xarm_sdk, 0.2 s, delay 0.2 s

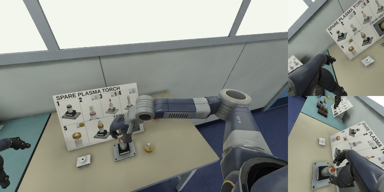R 432 -5 130, 1 -3 -100, 54 84 -2, 38, tips 15 20 124, 24 73 125, 6 73 125, -10 41 65, -21 40 59. L 378 334 212, 0 0 -100, -100 0 0, 96, tips 15 12 123, 21 -106 124, 4 -106 125, -13 -107 122, -28 -104 102. Base. Camera 116 -23 616, 75 -21 -63, -27 -96 0
right.set_servo_cartesian([432.0, -5.0, 130.1, -178.6, 1.4, 147.4])
right.set_gripper_position(337)
right.move_thumb(15.1, 20.2, 124.1)
right.move_index(24.0, 73.2, 125.1)
right.move_middle(6.5, 73.3, 125.3)
right.move_ring(-9.8, 40.5, 65.4)
right.move_little(-21.1, 39.8, 58.7)
left.set_servo_cartesian([378.3, 333.6, 212.1, 179.9, -0.1, -90.0])
left.set_gripper_position(850)
left.move_thumb(15.1, 12.0, 123.1)
left.move_index(21.1, -105.7, 124.2)
left.move_middle(4.0, -106.2, 125.3)
left.move_ring(-12.5, -106.9, 121.5)
left.move_little(-28.1, -104.4, 102.2)
base.move(0.0, 0.0, 0.0)

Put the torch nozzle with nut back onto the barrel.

right.set_servo_cartesian([427.6, -22.9, 170.5, -179.0, 1.3, 153.3])
right.set_gripper_position(338)
right.move_thumb(15.3, 20.3, 124.1)
right.move_index(24.4, 73.7, 124.8)
right.move_middle(6.5, 73.4, 125.3)
right.move_ring(-9.9, 40.6, 65.1)
right.move_little(-21.3, 38.8, 59.3)
left.set_servo_cartesian([378.2, 334.1, 212.0, 179.9, 0.0, -90.0])
base.move(-0.2, 0.1, 0.0)
